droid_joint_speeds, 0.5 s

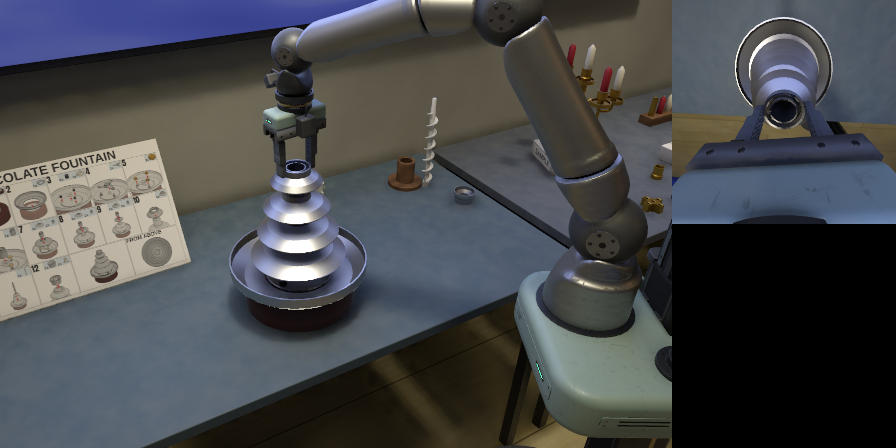R joints 27 28 6 84 -3 67 30, 557 -221 328, 1 0 -100, -78 -63 0, 57. Torso joints 505. Base. Camera 476 828 874, 0 -84 -54, -100 -1 1

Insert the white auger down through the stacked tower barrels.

[0.00, -0.03, 0.00, -0.04, 0.00, 0.07, -0.01, 0.33, 0.000, 0.000, 0.000, 0.000]
